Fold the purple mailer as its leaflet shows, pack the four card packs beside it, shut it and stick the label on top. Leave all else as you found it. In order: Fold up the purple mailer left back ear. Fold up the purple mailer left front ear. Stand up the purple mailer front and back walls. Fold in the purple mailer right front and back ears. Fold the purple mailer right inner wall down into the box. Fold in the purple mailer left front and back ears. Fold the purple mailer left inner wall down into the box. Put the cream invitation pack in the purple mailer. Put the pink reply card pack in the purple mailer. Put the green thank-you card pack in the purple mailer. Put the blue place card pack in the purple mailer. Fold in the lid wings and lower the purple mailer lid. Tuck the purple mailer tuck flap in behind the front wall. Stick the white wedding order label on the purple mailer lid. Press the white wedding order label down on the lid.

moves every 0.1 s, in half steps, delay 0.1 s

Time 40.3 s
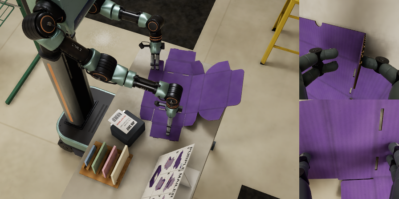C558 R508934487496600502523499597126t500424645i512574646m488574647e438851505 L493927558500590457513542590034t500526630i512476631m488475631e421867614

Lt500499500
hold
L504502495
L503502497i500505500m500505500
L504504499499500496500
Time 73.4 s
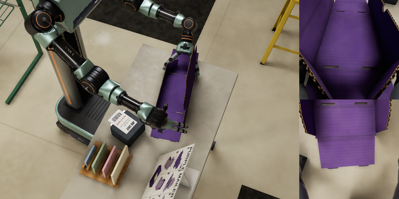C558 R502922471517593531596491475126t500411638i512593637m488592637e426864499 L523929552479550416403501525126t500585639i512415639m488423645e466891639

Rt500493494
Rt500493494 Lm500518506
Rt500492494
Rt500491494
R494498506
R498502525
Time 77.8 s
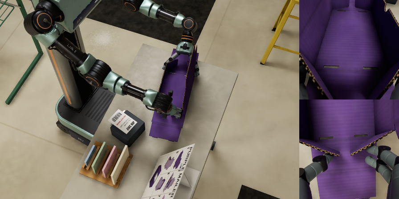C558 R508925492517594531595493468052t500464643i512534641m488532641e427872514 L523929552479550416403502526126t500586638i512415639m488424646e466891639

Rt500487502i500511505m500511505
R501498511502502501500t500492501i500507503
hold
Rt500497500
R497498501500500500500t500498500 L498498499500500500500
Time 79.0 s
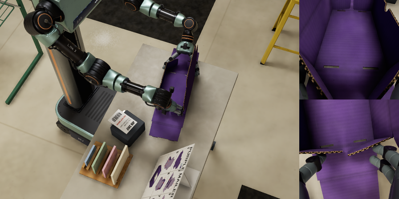C558 R508924495519594530593493464075t500452645i512546646m488543646e427873516 L523929553479550416403502526126t500587638i512415639m488424646e466891640

Ri500496499
Rt500504500i500496500
Rt500504500
hold
R499498497501496498500t500505500
R496500475499484497500
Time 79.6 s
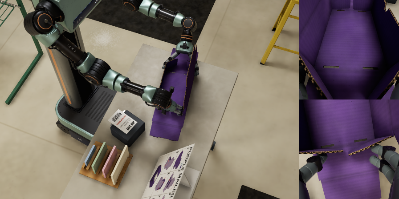C558 R508924495518594530593493464073t500454645i512544646m488543646e427873516 L523929553479550416403502525126t500586638i512415639m488424645e466891640

R490500461498478499500
R491500472499486502500t500499500i500499500
R495498490500496500500t500498500i500501500
Ri500502500
R497498503
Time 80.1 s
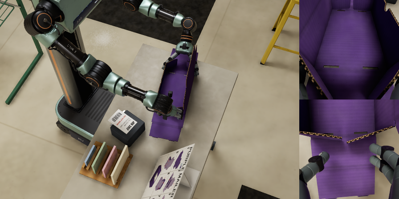C558 R507925489515594532596493474069t500457645i512542646m488543646e429869510 L523929552479550416403502525126t500586638i512415639m488424645e466891640

Rt500499500
R499498504
R500496513500502500500
R499496523500506500500
R500498525500508500500
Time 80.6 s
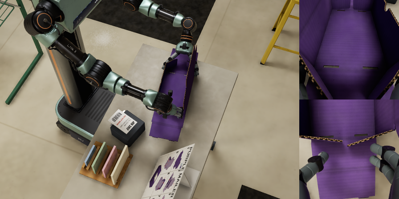C558 R507924491516594532596493473071t500456645i512543646m488543646e428869511 L523929552479550416403502525126t500586638i512415639m488424645e466891640

R500498525500508500500
R500496525500508500500
R500496525500506500500
R501498517
hold
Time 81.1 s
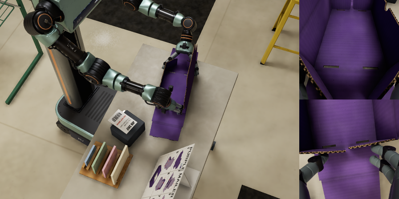C558 R507924496518594529594493466071t500456645i512544646m488543646e427873517 L523929553479551416403502525126t500586638i512415639m488423645e466891641

hold
R492500478502490501500t500499500
R486502453502482501500
R488500460500486500500
hold
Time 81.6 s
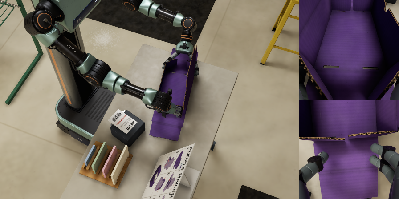C558 R506925490515594532597494475071t500455645i512544646m488543646e428870511 L523929553479550416403502525126t500586638i512415639m488423645e466891640

R498498499
hold
hold
R492492474496474499500i500500501m500501501 L500496500501500504500
R486488449494448498500 L503494499501500509500
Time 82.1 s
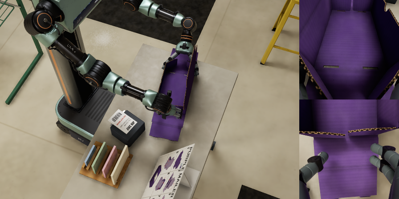C558 R506925490514594532597493478071t500455645i512544646m488544646e428870511 L523929553479550416403501525126t500586638i512415639m488423645e466891640

R486484441496438494500 L503492499503500511500
R484484448495440490500 L503492499504500514500
R483484456495442484500 L503492499502500513500
R482486466497442478500 L502492501503500511500
R482488473501444473500 L503492499504500512500
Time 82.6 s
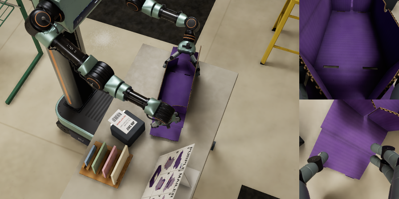C558 R502921475505595532593484534072t500455645i512544647m488545647e432858501 L524927552474549417404491525126t500586638i512415639m488423645e469890639

R478492478505446472500 L503492499504500512500
R475492479506446470500 L503492499502500513500
R477492482507446466500 L504492499503500511500
R474496483508448465500 L502494501502500507500
R472500484506452462500
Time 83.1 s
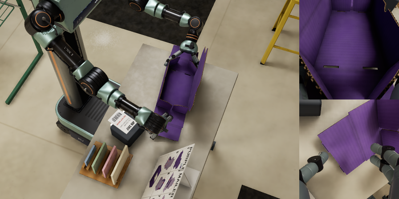C558 R496919469515589542551457574072t500455645i512544647m488545647e425861494 L525926552469549419405480524126t500586638i512415639m488423645e473888636

R473510487504454461500
R477520492503460465500
R487534506503474478500
R500542519501490492500
R508526528
